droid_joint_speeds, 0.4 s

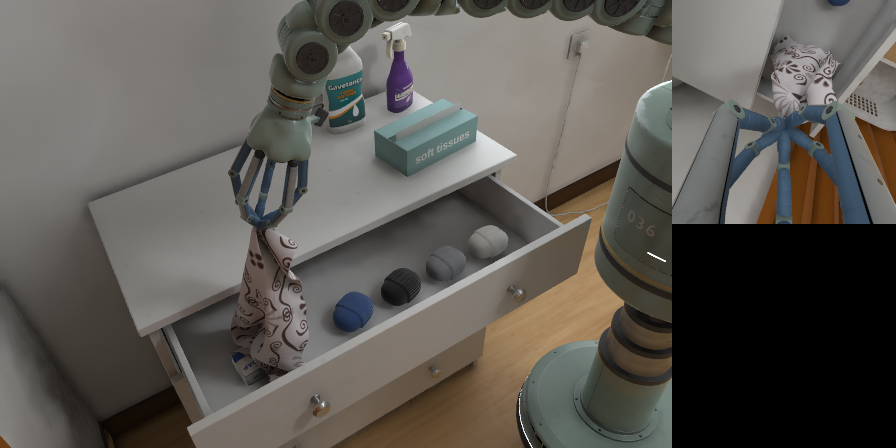R joints 37 24 -10 3 4 24 -77, 717 -280 373, 35 -15 -92, 49 87 5, 0, tips 0 -8 189, 9 -3 189, 4 5 189, -2 3 187, -5 -2 188. Torso joints 220. Camera 901 375 923, -33 -68 -65, -86 50 -9

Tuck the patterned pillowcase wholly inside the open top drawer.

[0.02, 0.07, 0.00, 0.08, -0.03, -0.10, -0.03, 0.68, 0.000, 0.000, 0.000, 0.000, 0.000, 0.000, 0.000, 0.000, 0.000, 0.000, 0.000, 0.000, 0.000, 0.000, 0.000, 0.000]
